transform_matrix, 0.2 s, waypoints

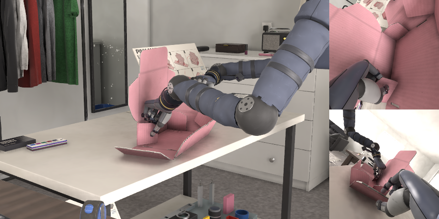R 536 -170 89, 6 64 -77, 6 76 64, 9, tips 15 29 124, 16 62 126, 6 44 74, -10 40 66, -22 39 59. L 580 132 39, 40 6 -91, -57 80 -20, 0, tips 15 -44 121, 16 -55 124, 6 -46 62, -10 -43 56, -22 -42 51. Base. Camera -44 1423 413, 40 -89 -21, -91 -41 0
right matrix: -0.997 0.060 0.058 0.536 0.083 0.764 0.640 -0.170 -0.007 0.642 -0.766 0.089; gripper: 0.009; thumb: 0.015 0.029 0.124; index: 0.016 0.062 0.126; middle: 0.006 0.044 0.074; ring: -0.010 0.040 0.066; little: -0.022 0.039 0.059
left matrix: -0.716 -0.572 0.400 0.580 -0.604 0.795 0.057 0.132 -0.351 -0.200 -0.915 0.039; gripper: 0.000; thumb: 0.015 -0.044 0.121; index: 0.016 -0.055 0.124; middle: 0.006 -0.046 0.062; ring: -0.010 -0.043 0.056; little: -0.022 -0.042 0.051
base: 0.000 0.000 0.000

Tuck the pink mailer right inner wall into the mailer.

right matrix: -0.997 0.062 0.055 0.539 0.083 0.765 0.639 -0.169 -0.002 0.641 -0.767 0.086; gripper: 0.003; thumb: 0.015 0.034 0.124; index: 0.017 0.057 0.126; middle: 0.006 0.044 0.075; ring: -0.011 0.040 0.066; little: -0.021 0.039 0.059
left matrix: -0.727 -0.579 0.369 0.580 -0.600 0.797 0.068 0.137 -0.334 -0.172 -0.927 0.016; thumb: 0.019 -0.069 0.108; index: 0.023 -0.026 0.108; middle: 0.006 -0.045 0.063; ring: -0.011 -0.043 0.056
